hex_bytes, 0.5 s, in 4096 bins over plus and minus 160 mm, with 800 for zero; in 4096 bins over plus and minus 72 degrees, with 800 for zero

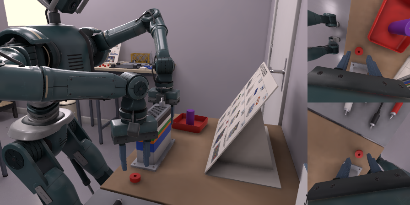R -53 339 553, -1 100 0, -95 -1 -30, 48. L 35 339 857, -1 100 0, 94 1 -35, 48. Base. Camera 393, 0 30 95, 100 1 0

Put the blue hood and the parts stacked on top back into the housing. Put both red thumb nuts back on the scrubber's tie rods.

8008018348008008008F97FD80283380080080090C800800800
